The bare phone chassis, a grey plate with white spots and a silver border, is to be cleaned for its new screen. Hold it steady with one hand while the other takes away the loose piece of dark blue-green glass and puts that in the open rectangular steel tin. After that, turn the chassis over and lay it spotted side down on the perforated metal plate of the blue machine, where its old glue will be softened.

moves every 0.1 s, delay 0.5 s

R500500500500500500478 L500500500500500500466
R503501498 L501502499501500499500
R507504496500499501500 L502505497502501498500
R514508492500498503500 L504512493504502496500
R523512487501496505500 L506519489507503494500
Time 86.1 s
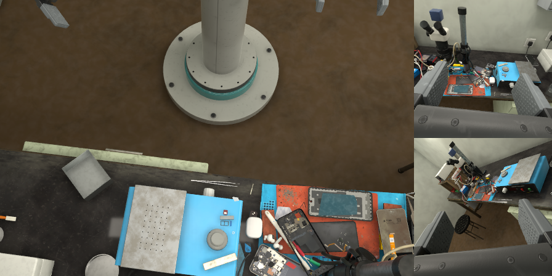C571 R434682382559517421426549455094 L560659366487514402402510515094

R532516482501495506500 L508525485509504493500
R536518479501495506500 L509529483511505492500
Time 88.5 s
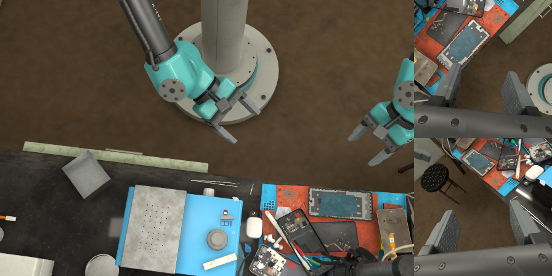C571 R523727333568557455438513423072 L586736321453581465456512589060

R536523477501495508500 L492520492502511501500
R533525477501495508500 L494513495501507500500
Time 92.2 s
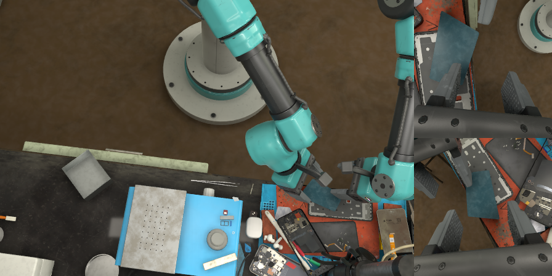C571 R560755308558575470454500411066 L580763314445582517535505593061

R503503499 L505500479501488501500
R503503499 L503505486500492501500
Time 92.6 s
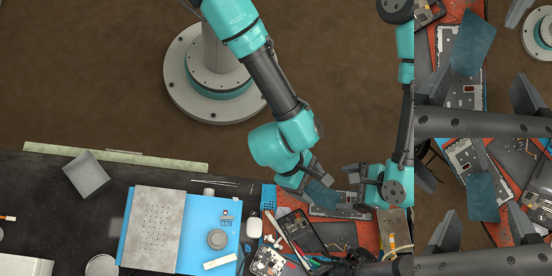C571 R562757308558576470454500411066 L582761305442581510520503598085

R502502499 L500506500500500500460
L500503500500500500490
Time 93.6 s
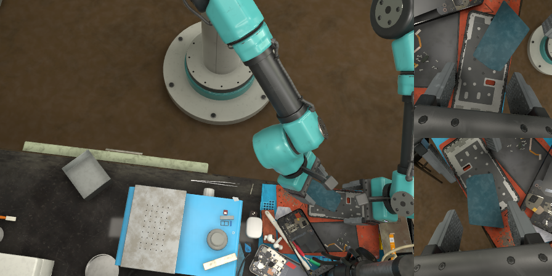C571 R563759307558576470453500412066 L584764299440580503507502600074

hold
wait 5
R501502500500501500500 L499503500500500500510
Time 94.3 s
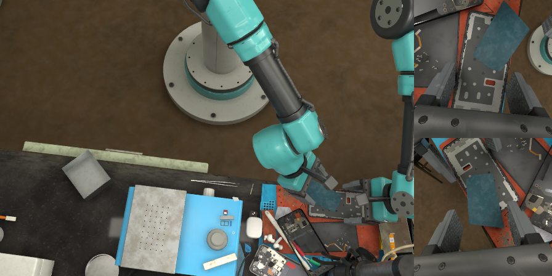C571 R563759307558576470453500412066 L584764299440580503507502600074

R502505499499502500500 L499503499500500500505
R503508499499503499500
R503510499500503499500 L500500500500500500496
R502510499500502500500
R501508499 L500500500500500500496
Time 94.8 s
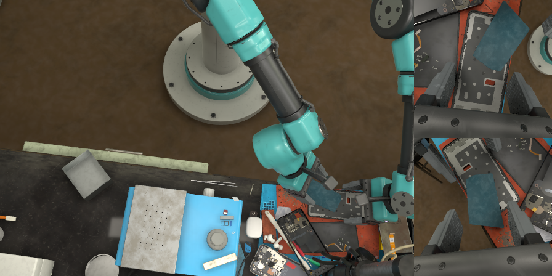C571 R563759307557576470453500412066 L584764299440580503507502600074

R500505499500501500500
R500504500 L500500500500500500496
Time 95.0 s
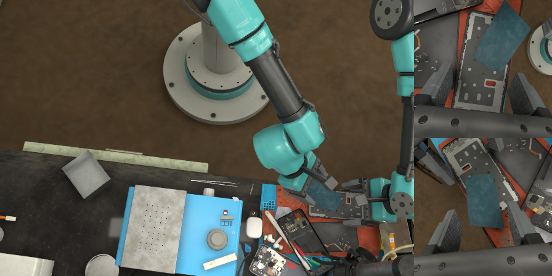C571 R564760307557576468452500413066 L584764299440580503507502600079

hold
hold
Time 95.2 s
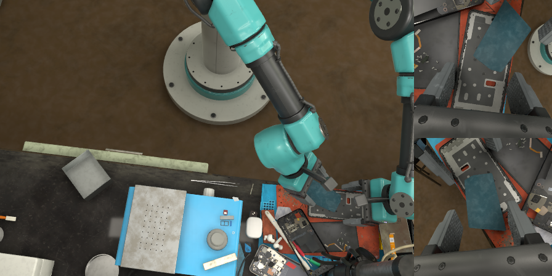C571 R565762307557575467450500414066 L583764299440580503507502600075

R500500500500500500496
hold
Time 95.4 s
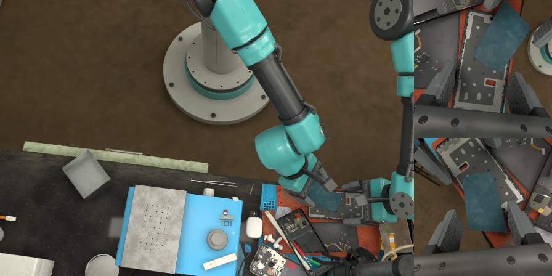C571 R565764307557575467449500414066 L584764299440580503507502600074

R500500500500500500496
hold
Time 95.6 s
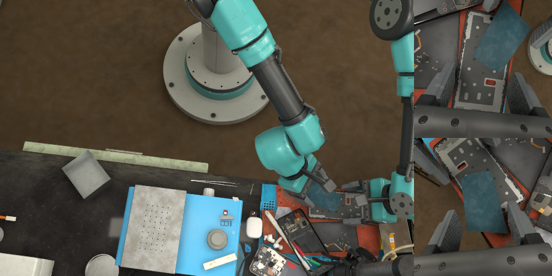C571 R565764307556575466449500414066 L584765299440580503507502600074

R500500500500500500496
hold
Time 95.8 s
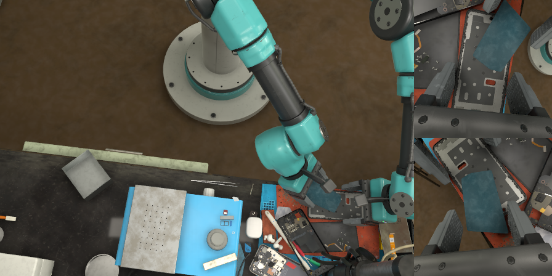C571 R565764307556575466449500414066 L584764299440580503507502600074

R500500500500500500496
hold
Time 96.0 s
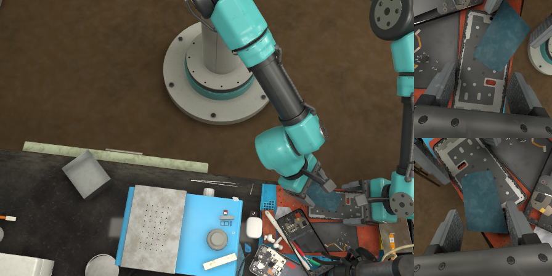C571 R565764307556575466449500414059 L584764299440580503507502600074

R500500500500500500496
hold
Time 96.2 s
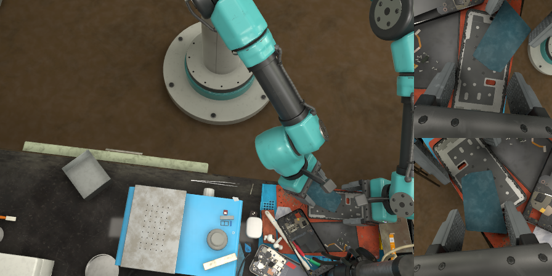C571 R565764307556575466449500414057 L584764299440580503507502600074

hold
R500498500
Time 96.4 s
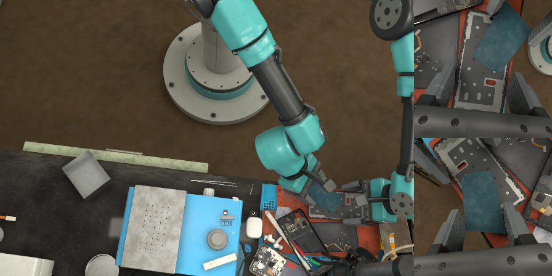C571 R565764307556575466449500414056 L584764299440580503507502600074

R500495500
R500490500
R500486500
R498482500
R494479500
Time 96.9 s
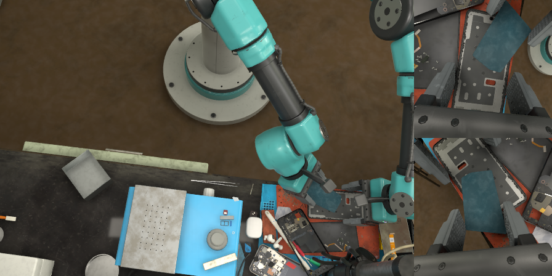C571 R565764307556575466449500414056 L584764299440580503507502600074

R487475501501501502500
R480472502502501503500
